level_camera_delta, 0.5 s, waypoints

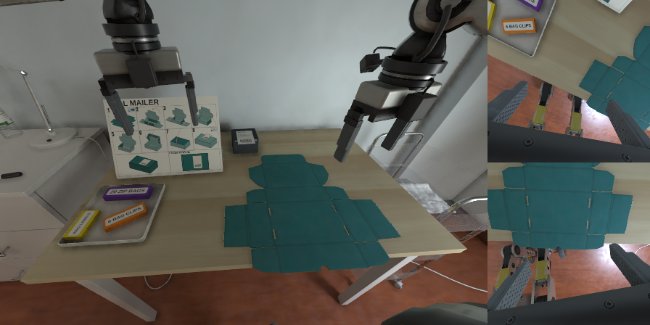R 238 191 278, 0 100 0, 95 0 31, 110. L -158 152 310, 0 100 0, 95 0 32, 110. Base. Head -18 39. Camera 1228, 0 63 78, 100 0 0

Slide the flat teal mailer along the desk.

R500500500500500500500 L500500500500500500500 B500500368
